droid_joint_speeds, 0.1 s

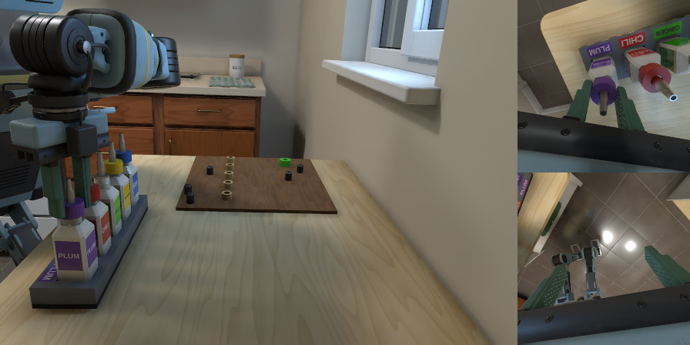R joints 153 62 -78 124 -56 112 -110, 358 -279 1041, 0 0 -100, 0 -100 0, 110. L joints 135 -1 -87 65 100 -96 78, 553 -57 924, -1 -1 -100, -19 98 -1, 33. Torso joints 291. Base. Camera 1062 -317 1153, -56 76 -32, 80 60 4

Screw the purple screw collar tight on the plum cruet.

[-0.04, 0.02, -0.02, 0.03, -0.03, -0.03, -0.01, 0.00, -0.01, 0.00, -0.07, 0.00, 0.01, 0.07, -2.25, 0.83, 0.016, 0.000, 0.000, 0.00]
